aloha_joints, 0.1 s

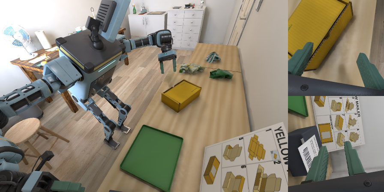R joints 72 96 -50 86 13 36 -14, 569 -564 157, 89 45 -10, 8 5 100, 28. L joints 123 56 -71 113 95 -68 -35, 550 172 148, 35 -51 -78, -93 -6 -37, 76. Torso joints 281. Base. Camera 817 -541 594, -42 63 -66, 86 50 -7
[2.146, 0.972, -1.235, 1.968, 1.651, -1.192, -0.606, 0.69, 1.255, 1.680, -0.867, 1.509, 0.231, 0.625, -0.238, 0.26, 0.281, 0.000, 0.000, 0.000]

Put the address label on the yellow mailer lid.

[2.146, 0.973, -1.234, 1.968, 1.652, -1.192, -0.606, 0.69, 1.248, 1.538, -0.783, 1.216, 0.027, 0.897, -0.120, 0.26, 0.281, 0.000, 0.000, 0.000]
